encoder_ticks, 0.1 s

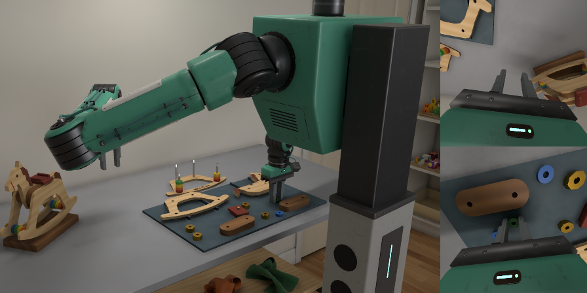R joints 59 39 -113 124 -136 73 -82, 316 -140 21, 0 0 -100, 0 100 0, 22. L joints 47 53 -53 102 67 -95 40, 561 333 176, 0 -1 -100, 1 100 -1, 34. Torso joints 720. Base. Camera -684 951 673, 73 -61 -31, -64 -77 2
2723,2493,766,3459,505,2876,1111,22,2584,2650,1441,3214,2806,969,2504,34,720,0,0,2048

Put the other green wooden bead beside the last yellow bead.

2729,2496,769,3467,512,2881,1110,12,2584,2650,1441,3214,2806,969,2504,34,720,0,0,2048
